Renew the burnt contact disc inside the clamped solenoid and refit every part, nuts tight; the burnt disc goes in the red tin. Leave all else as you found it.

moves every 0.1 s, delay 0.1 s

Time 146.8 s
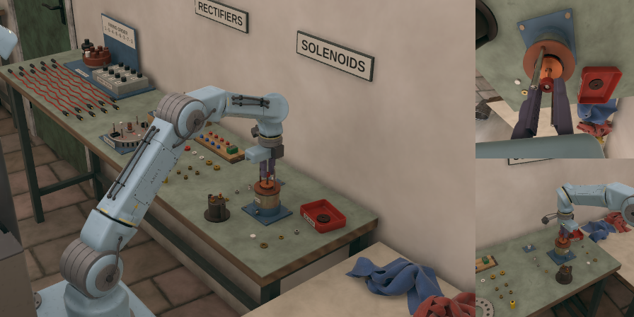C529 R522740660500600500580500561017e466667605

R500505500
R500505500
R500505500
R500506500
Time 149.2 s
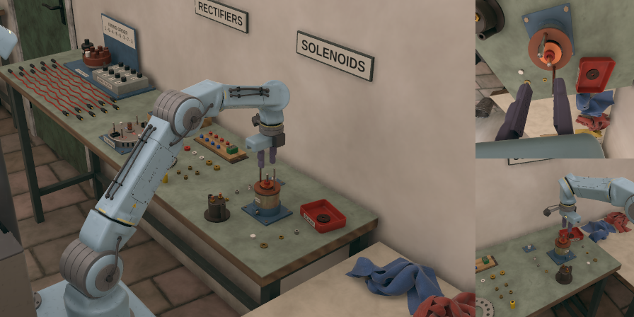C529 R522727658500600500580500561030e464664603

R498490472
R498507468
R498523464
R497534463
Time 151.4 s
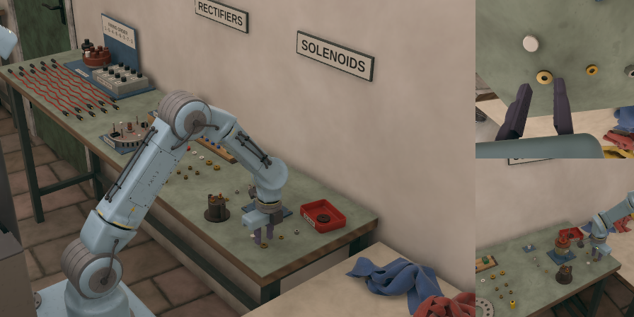C529 R519767618500600500580500561030e469659588

R499507500
R498505499
hold
hold
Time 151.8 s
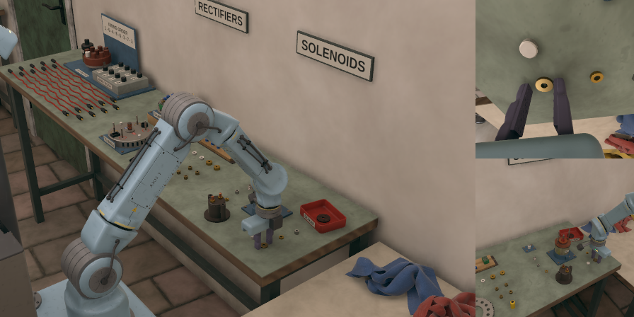C529 R519770618500600500580500561030e470660589

hold
R500500500500500500488
R499500499
hold
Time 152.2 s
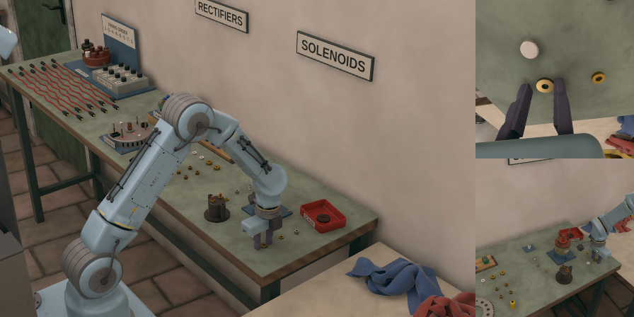C529 R519771618500600500580500561027e470660589

R500500500500500500493
hold
R500500500
hold
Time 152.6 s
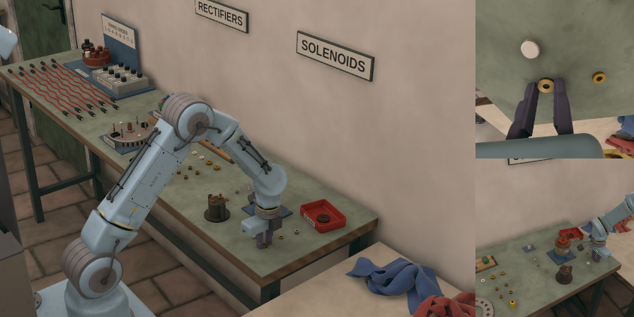C529 R519771618500600500580500561021e470660589

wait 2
R500490501
R500478503
R501465509
R501457515
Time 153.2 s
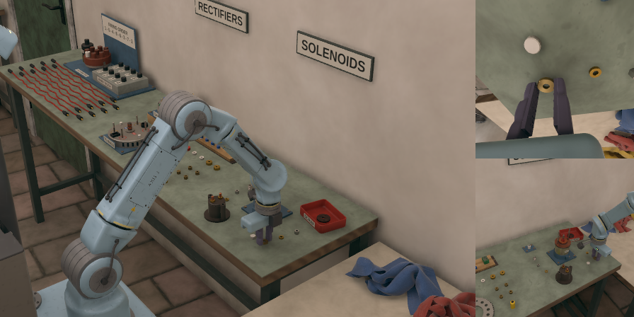C529 R519766618500600500580500561021e468658588

R502454521
R502454526
R503457530
R503459533
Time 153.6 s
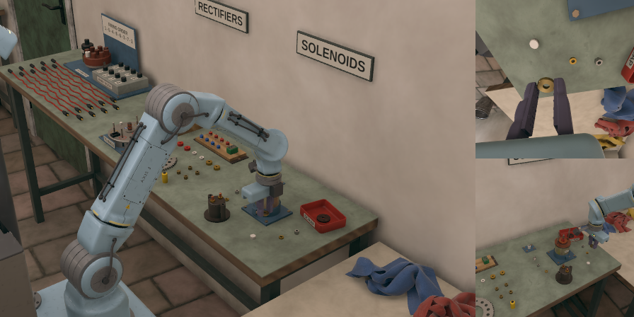C529 R519747627500600500579500561021e461654587

R503462536
R503465539
R504472541
R504480541
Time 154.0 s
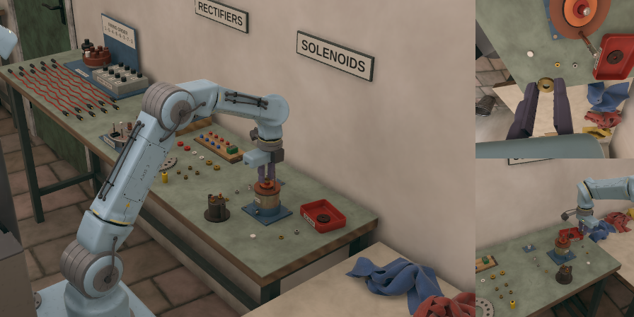C529 R520730642500600500580500561021e460655592

R503495537
R503509529
R502521519
R501527511
